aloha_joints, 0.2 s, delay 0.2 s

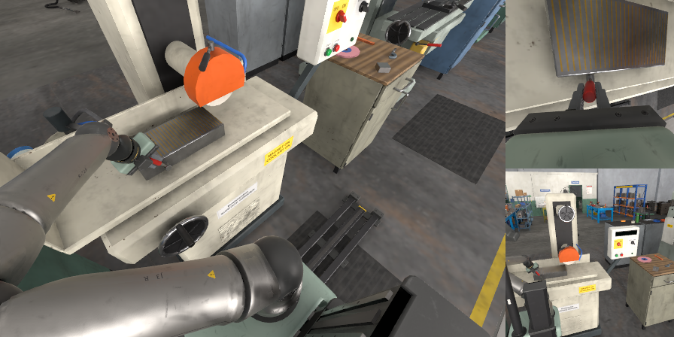R joints -77 53 -85 118 44 45 -29, 514 36 91, 27 -39 -88, -1 -92 40, 20. Torso joints 483. Base. Camera -13 100 617, 45 -41 -79, -67 -74 0
[-1.336, 0.927, -1.491, 2.052, 0.763, 0.778, -0.502, 0.18, 0.483, 0.000, 0.000, 0.000]

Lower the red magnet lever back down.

[-1.175, 0.678, -1.409, 2.081, 0.882, 0.801, -0.683, 0.09, 0.482, 0.000, 0.000, 0.000]
